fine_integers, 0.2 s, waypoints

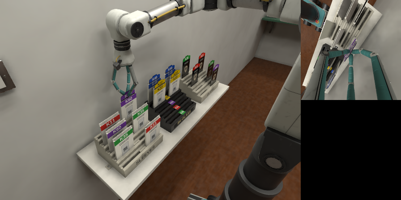R 560 18 246, 0 -1 -100, 100 1 0, 6, tips 0 -11 199, 7 5 199, -7 5 199. Base. Camera 65 448 698, 51 -61 -60, -76 -65 0
56042,1809,24559,22024,22262,-76,595,0,-1068,19927,701,504,19943,-729,494,19933,0,0,0

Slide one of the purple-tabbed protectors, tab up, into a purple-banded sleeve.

56040,1809,24554,22029,22264,-69,2119,0,-1663,19926,1434,880,19941,-1482,870,19931,0,2,0
